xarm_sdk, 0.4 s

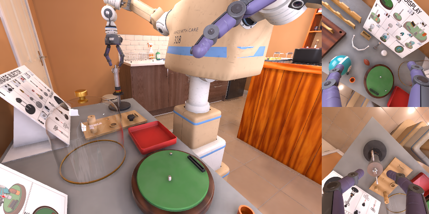R 317 -346 1044, 0 1 -100, -61 79 1, 46, tips 0 -32 146, 0 31 147. L 345 436 1114, 55 3 -83, 54 -78 33, 126, tips 0 75 146, 0 -74 147. Base. Camera 520 516 1139, -46 -80 -39, -87 50 1
right.set_servo_cartesian([317.0, -345.7, 1044.4, 179.6, 0.1, -142.1])
right.set_gripper_position(310)
right.move_thumb(0.0, -31.7, 146.0)
right.move_index(0.0, 30.8, 146.8)
left.set_servo_cartesian([344.8, 435.9, 1113.9, 158.5, -26.7, 44.6])
left.set_gripper_position(850)
left.move_thumb(0.0, 74.6, 146.0)
left.move_index(0.0, -74.1, 146.5)
base.move(0.0, 0.0, 0.0)

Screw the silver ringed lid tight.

right.set_servo_cartesian([317.0, -346.5, 1044.2, 179.7, 0.1, -90.2])
right.set_gripper_position(308)
right.move_thumb(0.0, -30.9, 146.2)
right.move_index(0.0, 30.7, 146.8)
left.set_servo_cartesian([344.8, 435.8, 1113.9, 158.5, -26.6, 44.6])
base.move(0.1, 0.2, 0.0)
